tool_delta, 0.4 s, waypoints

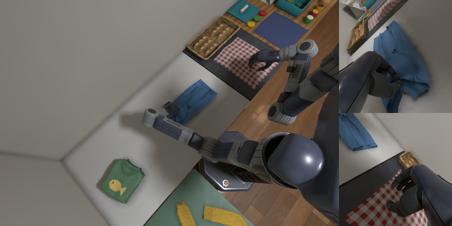R 449 813 567, -13 99 5, -91 -14 39, 32, tips 15 24 124, 21 70 125, 4 70 125, -13 71 122, -28 73 109. L -7 910 326, 7 100 7, -73 10 -67, 0, tips 16 -40 123, 16 -54 124, 7 -45 63, -10 -43 56, -22 -42 51. Base. Camera 930, -4 94 35, 100 4 0

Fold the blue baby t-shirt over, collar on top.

R500500500500500500501t500500500i500500500m500500500r500500500l500500500 L500490471483500500500t501490497i502510496m500500500r500500500l500500500 B500500500
